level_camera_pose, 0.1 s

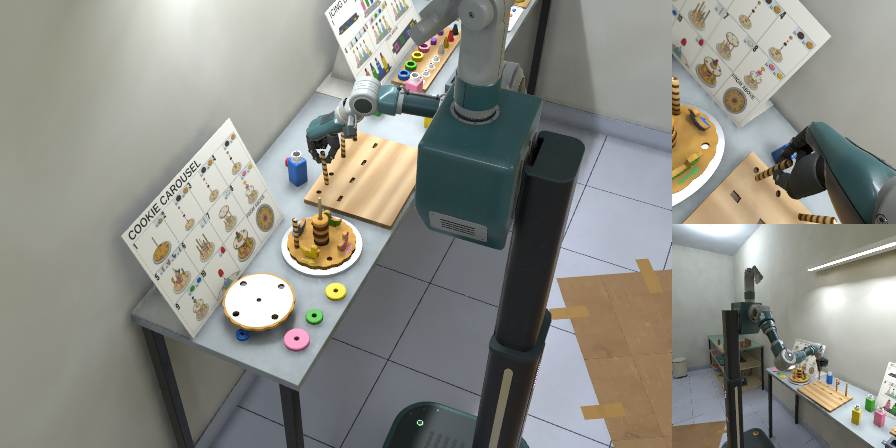R -63 1397 1584, 0 100 1, -98 0 20, 0, tips 15 36 124, 18 56 126, 6 44 65, -10 41 57, -22 41 53. Base. Camera 1530, -2 72 70, 100 2 0
R484849646500600501402500520000t500500500i500500500m500500500r500500500l500500500 B500500500

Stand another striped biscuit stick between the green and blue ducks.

R482848634501600501402500520000t502515495i501484493m500500498r500501499l500500499
